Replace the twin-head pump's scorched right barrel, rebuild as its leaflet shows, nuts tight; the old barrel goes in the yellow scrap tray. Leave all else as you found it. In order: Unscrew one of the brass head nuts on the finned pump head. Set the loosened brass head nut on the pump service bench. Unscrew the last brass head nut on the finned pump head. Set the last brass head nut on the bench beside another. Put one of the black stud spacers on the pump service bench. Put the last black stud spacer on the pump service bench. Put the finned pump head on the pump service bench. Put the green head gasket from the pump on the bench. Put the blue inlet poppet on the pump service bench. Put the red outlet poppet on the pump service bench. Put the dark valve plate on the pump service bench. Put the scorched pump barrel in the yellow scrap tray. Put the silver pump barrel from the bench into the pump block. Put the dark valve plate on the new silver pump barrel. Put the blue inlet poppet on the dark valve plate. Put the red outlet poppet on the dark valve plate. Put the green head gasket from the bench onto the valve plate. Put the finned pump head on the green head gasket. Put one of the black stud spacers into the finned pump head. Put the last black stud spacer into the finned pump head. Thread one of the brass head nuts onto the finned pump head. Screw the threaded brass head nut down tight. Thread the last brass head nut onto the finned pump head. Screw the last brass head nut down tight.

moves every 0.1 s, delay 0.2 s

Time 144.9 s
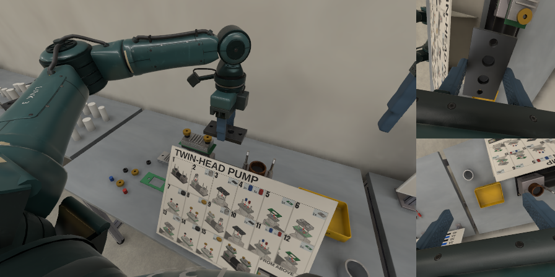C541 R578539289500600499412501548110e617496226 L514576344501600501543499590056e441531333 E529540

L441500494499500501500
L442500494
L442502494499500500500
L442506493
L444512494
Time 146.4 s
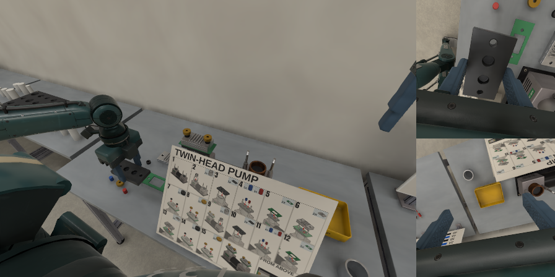C541 R578538289500600499412501548110e617495226 L446613337500600500543500590056e388542292 E529540

L500556500
L500551499
L500541499e514508521
L500528500
L501516502
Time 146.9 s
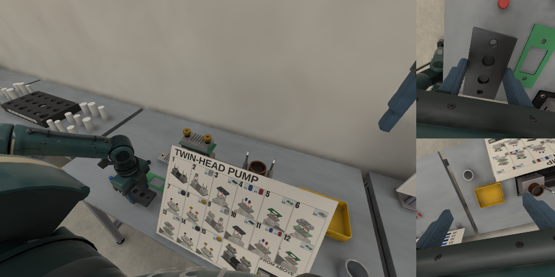C541 R578538289500600499412501548110e617495226 L446642337500600500542500591056e394546302 E529540

L500512499
L500507499
hold
hold
L500501500499500500513
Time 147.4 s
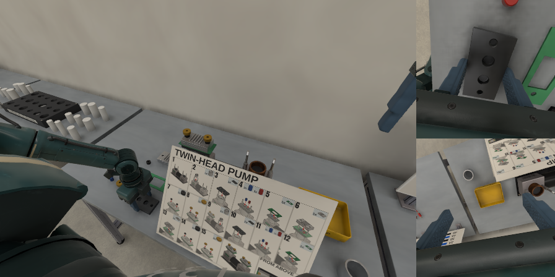C541 R578538289500600499412501548110e617495226 L446652337500600500542500591056e398548307 E529540

hold
hold
hold
hold
hold
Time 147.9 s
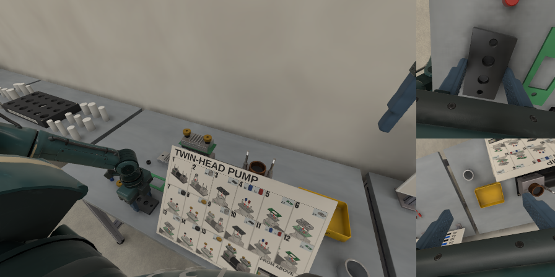C541 R578538289500600499412501548110e617495226 L446653337500600500542500591056e398548308 E529540

L500498500
L500491500
L500482500
L500467500
L501454501
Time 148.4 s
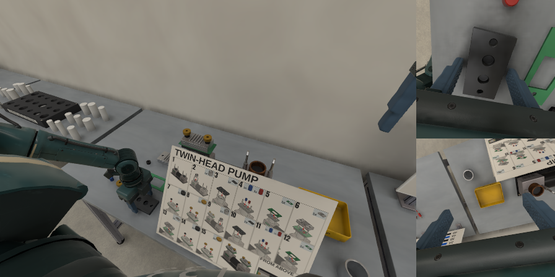C541 R578538289500600499412501548110e617495226 L446651337500600500542500591069e398548307 E529540

L501447501
L500444501
L500443501500500500500
L501444501
L504444501
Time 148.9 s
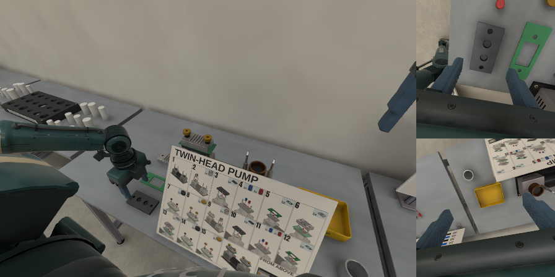C541 R578538289500600499412501548110e617495226 L446628337500600500543500591069e391543297 E529540

L509444501
L516446502
L524450503500500500503
L534457504
L542463505
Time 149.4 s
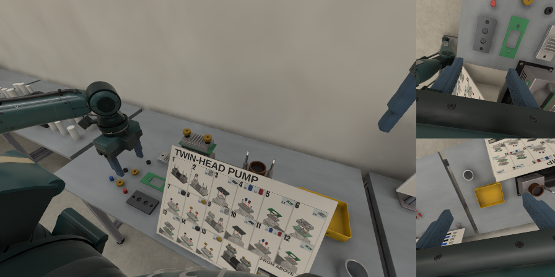C541 R578538289500600499412501548110e617495226 L449599337500600500543499590069e389542293 E529540

Re500500500 L549474506e532489543
L553482506
L555490506
L556496506
L557499506
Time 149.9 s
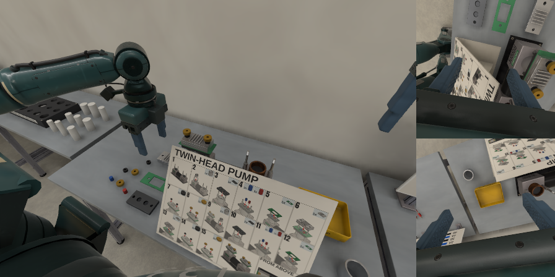C541 R578538289501600499412501548110e617495226 L471582340500600500543499590072e402538312 E529540

L556500506500500500500e549490529
L556501506
L556500506
L556500506
L555500506
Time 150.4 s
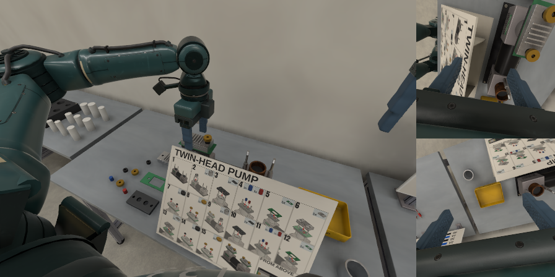C541 R578538289501600499412501548110e617495226 L500581343500600500543500590072e428533329 E529540

L556501506
L556501506e553496504
L554505506
L550511506
L539524505
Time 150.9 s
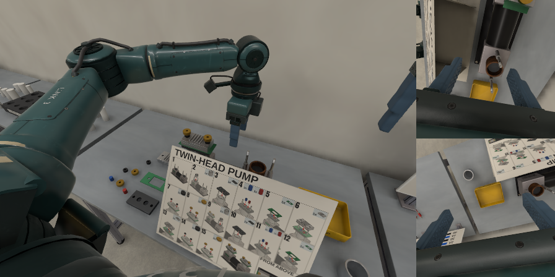C541 R578538289501600499412501548110e617495226 L530581346500600499543501590072e456532335 E529540

L527536504
L513546503
L504549502e504522500
L500542501e501516500
L499532500e501514500
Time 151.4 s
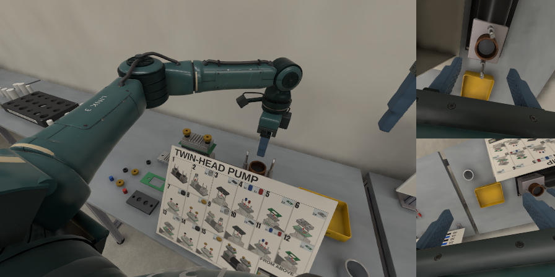C541 R578538289500600499412501548110e617495226 L548595348500600499543501591072e475539334 E529540

L499525500
L499522500
L499521500
L500520500
L500518500
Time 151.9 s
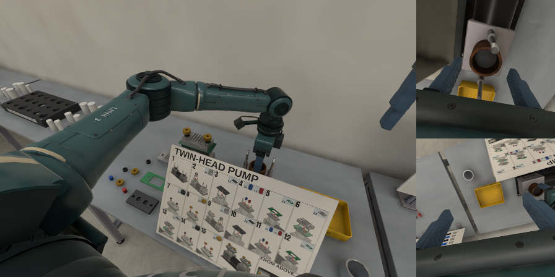C541 R578537289500600499412501548110e617495226 L548611348500600500543500591072e476546333 E529540

L500515500
L500509500
L500503500
hold
hold
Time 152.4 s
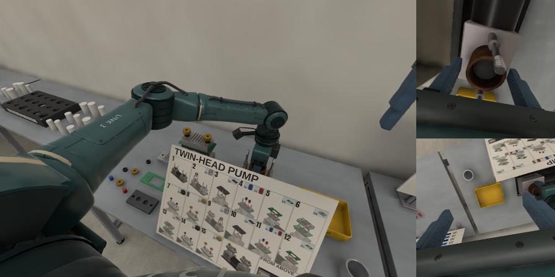C541 R578538289500600499412501548110e617495226 L548620348500600500542500591072e476550333 E529540

L500500500500500500460
L500500500500500500460
L500500500500500500460
L500500500500500500460
L500500500500500500490
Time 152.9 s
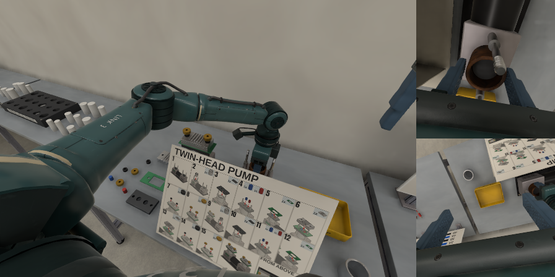C541 R578538289500600499412501548110e617495226 L548620348500600500542500591056e476550333 E529540

L500500500500500500490
L500496500501500500490
L500490500
L500478501500500500500
L500465501e498480502
L500454501
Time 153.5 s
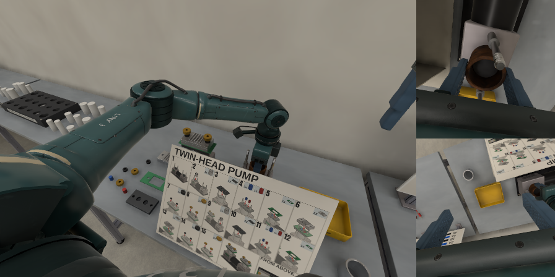C541 R578538289500600499412501548110e617495226 L548617348500600500543500591055e476549333 E529540

L498449501500499500500
L492449504500497500500
L484452509500493500500
L474461515500488500500e476479502
L464473520500484500500
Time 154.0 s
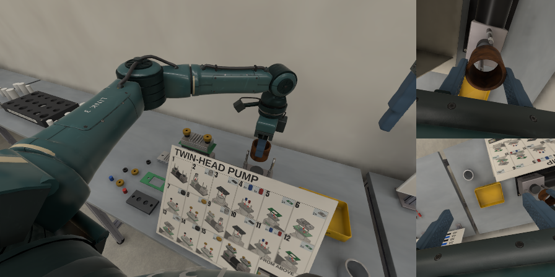C541 R578538289500600499412501548110e617495226 L545593349500600500540500592055e473539334 E529540

L457484524500481500500
L455493525499481501500
L461498522499483501500
L473500515500488500500
L484500508501493500500
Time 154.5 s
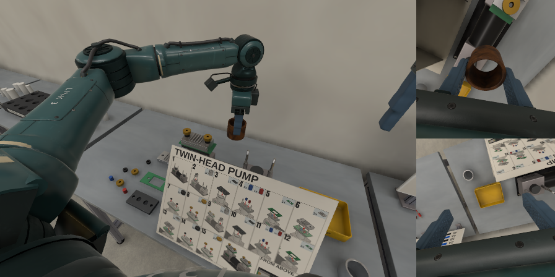C541 R578538289500600499412501548110e617495226 L526583360500600500511500599055e457533335 E529540

hold
hold
hold
hold
B500499499
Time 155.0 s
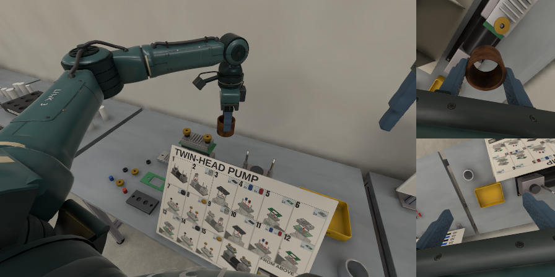C541 R578538289500600499412501548110e617495226 L520583363500600500502500600055e451533335 E529540

B500496492
B500489478
B499482462
L502499499 B499475448
B499470438
B499466432
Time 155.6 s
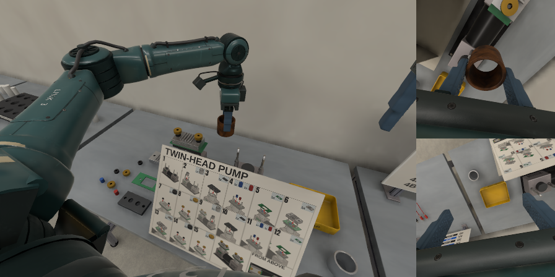C541 R578538289501600499412501548110e617495225 L520583363501600500502500600055e451533334 E529540

B499466431
B499468435
B499472442
B499477453
B499484465
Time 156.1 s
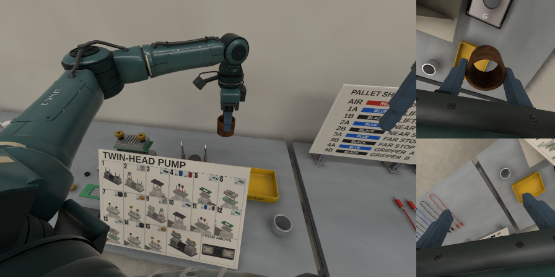C541 R578538289500600499412501548110e616495226 L520583363500600500502500600055e451533335 E529540

B500492481
hold
hold
hold
hold
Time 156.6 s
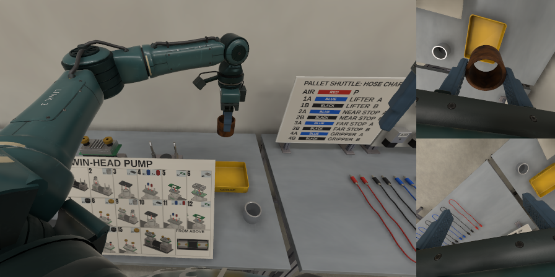C540 R578538289500600499412500548110e616495226 L520583364500600501502499600055e451533335 E529540

hold
hold
hold
L500507500
L501517500
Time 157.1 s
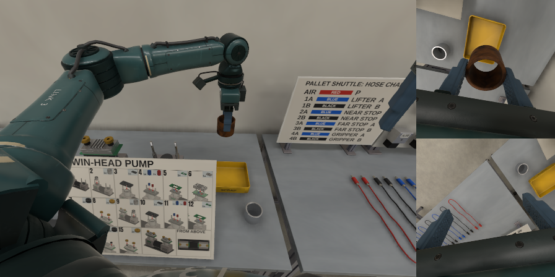C541 R578538289500600499412501548110e617495226 L520583363500600500502500600055e451533335 E529540

L500532500
L500543500499501500500
L500550500
L500553500500500500500e502520500
L500552499
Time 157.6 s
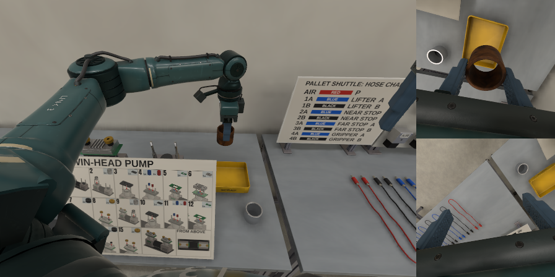C541 R578538289500600499412501548110e617495226 L520595364500600500502500600055e451539335 E529540

L500548499
L500537500
L500523500
L500510500
hold
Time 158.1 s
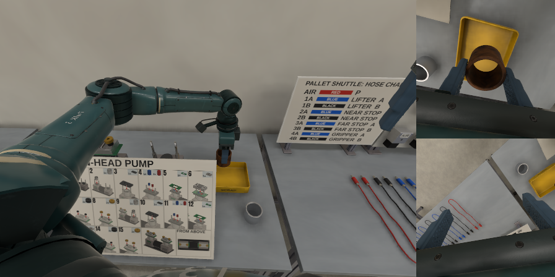C541 R578538289500600499412501548110e617495225 L520620364500600499502501600055e453550335 E529540

hold
hold
hold
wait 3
L499509500
L499520500
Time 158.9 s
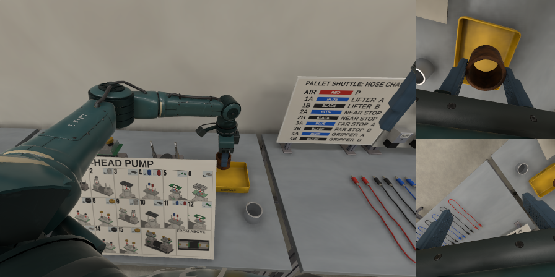C541 R578538289500600499412501548110e617495226 L520623364500600500502500600055e453551335 E529540

L500535499
L501544500e511519497
L500539499
L500526500
L500516500
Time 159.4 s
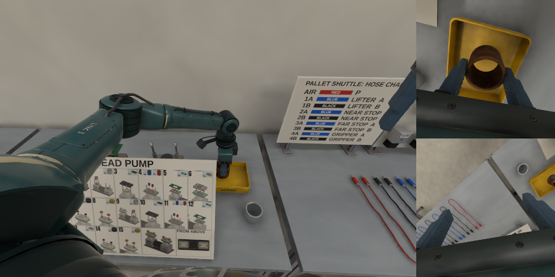C541 R578538289500600499412501548110e617495226 L520638364500600499502501600055e456557334 E529540

L500511500
L500506499
L500504499
hold
hold
L500504499500500500514
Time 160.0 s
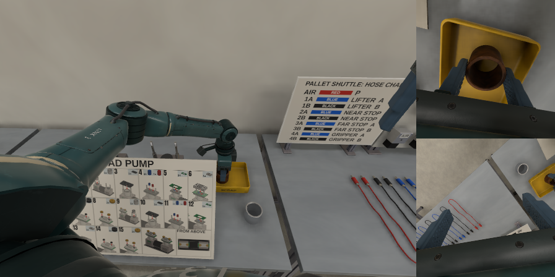C541 R578538289500600499412501548110e617495226 L520644364500600500502500600055e458561333 E529540

hold
hold
hold
L500495500
L500487501
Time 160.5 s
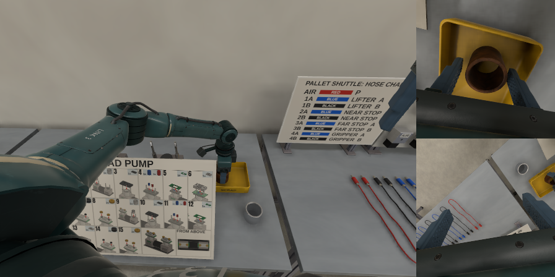C541 R578538289500600499412501548110e617495226 L520645364500600499502501600069e458562333 E529540

L500472501
L500457500
L500446500e489471505
L501442499
L505443493500498500500
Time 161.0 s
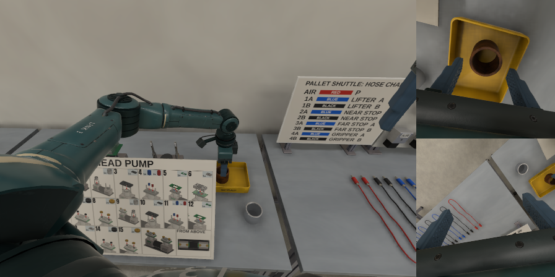C541 R578538289500600499412501548110e617495226 L520632364500600500502500600069e455557334 E529540

L509448484500495500500
L516456473500493501513
L522468462499490501500e511483502
L527482454499487500500
L529491450500486500500
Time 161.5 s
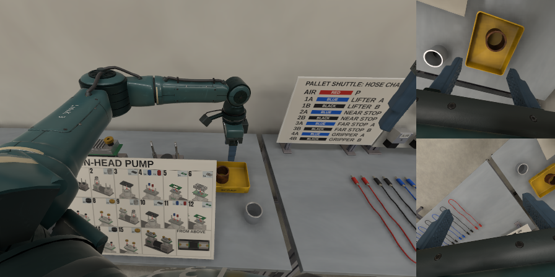C541 R578538289500600499412501548110e617495226 L525605355500600501495499600075e453544335 E529540

L530495449500486500500
L529497450499486500500
L524498456499488500500e525498498
L517498469499491500500e519498498
L510499482500495500500e513496498
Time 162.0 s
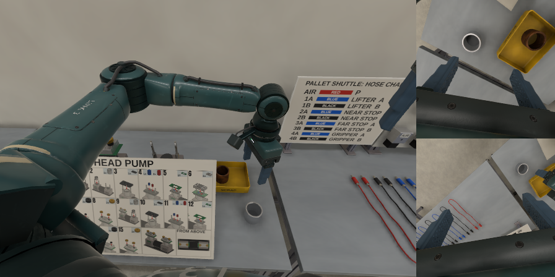C541 R578538289500600499412501548110e617495226 L540601330500600500470500595082e464541335 E529540

L504500492e506498499
Le501502500
hold
hold
hold
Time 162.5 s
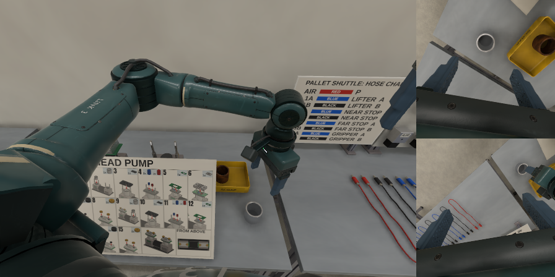C541 R578538289500600499412501548110e616495226 L543600323500600500464500593082e470540335 E529540

hold
hold
Le502485499
Le503473498
Le503469497
L500500501e505469495
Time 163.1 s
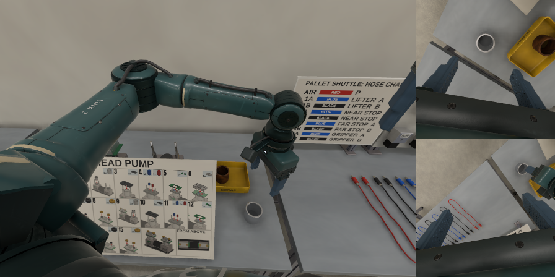C541 R578538289500600499412501548110e617495226 L543600323500600500464500593082e470538335 E529540

Le507468493
Le507470492
L500499500e504479494
Le502490497
hold
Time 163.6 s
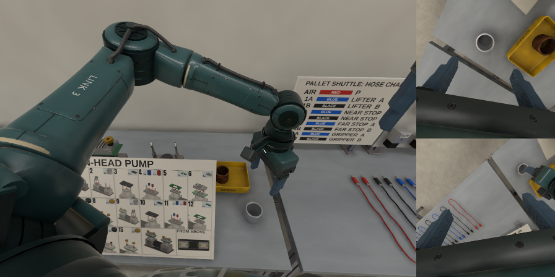C541 R578538289500600499412501548110e617495226 L543600323500600500464500593082e474521331 E529540

hold
hold
L500509500
L500520500
L499537500
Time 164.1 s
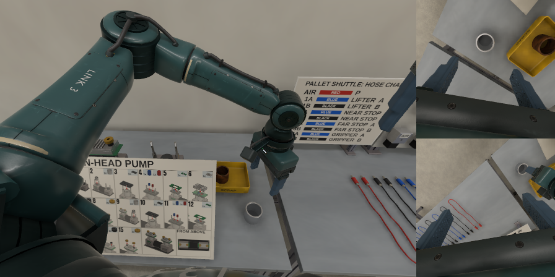C541 R578538289500600499412501548110e617495226 L543601323500600500465500594082e474520331 E529540

L499549500e509524503
L500556499e512529502
L500555500e514529500
L500543500
L500528500
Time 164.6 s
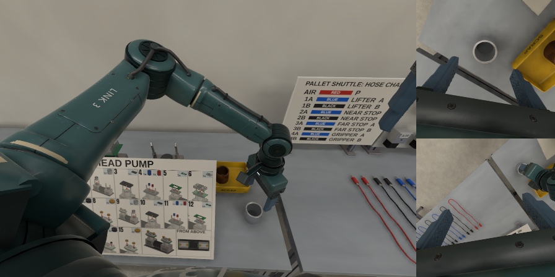C541 R578538289500600499412501548110e617495226 L543623323499600500464500593082e478531332 E529540

L500513500
hold
L500500500
hold
L500501500500500500492
L501506501
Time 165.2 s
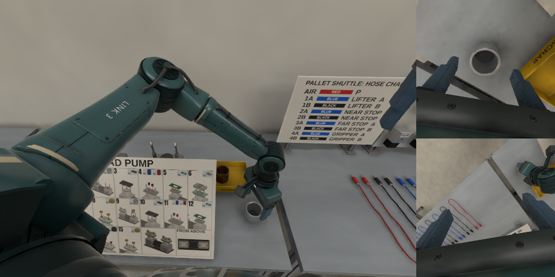C541 R578537289500600499412501548110e616495226 L543633323500600500464500593082e481538332 E529540

L502513501
L502519501
L502521500
L501520500500500499500
L500516500
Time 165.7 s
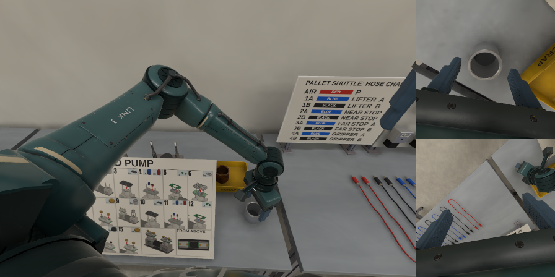C541 R578537289500600499412501548110e616495226 L544639324499600500464500593074e483542332 E529540

L499509500
L500503500
hold
hold
L500500500500500500460
L500500500500500500460
